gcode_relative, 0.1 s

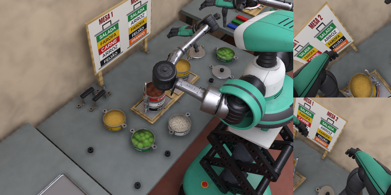R 450 -275 310, 30 20 -93, 94 11 33, 96, tips 15 -31 112, 21 124 112, 4 124 113, -12 125 110, -29 120 89. L 465 -51 273, 11 1 -99, -99 1 -11, 96, tips 15 30 112, 21 -124 112, 4 -125 113, -13 -125 110, -30 -121 88. Base. Camera -116 944 1201, 41 -50 -76, -77 -64 0

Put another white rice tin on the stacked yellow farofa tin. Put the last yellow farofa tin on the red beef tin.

M100 (base) -0.1 1.0 0.0
